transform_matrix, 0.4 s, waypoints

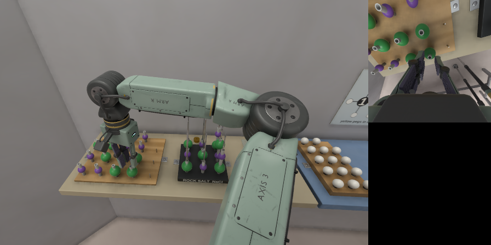R 593 217 89, 0 0 -100, -26 -97 0, 24. Camera 243 8 500, 81 8 -58, 9 -100 0
matrix: 0.966 -0.260 0.002 0.593 -0.260 -0.966 -0.003 0.217 0.003 0.002 -1.000 0.089; gripper: 0.024

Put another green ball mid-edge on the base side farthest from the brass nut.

matrix: 0.966 -0.259 0.003 0.594 -0.259 -0.966 -0.001 0.216 0.003 0.000 -1.000 0.072
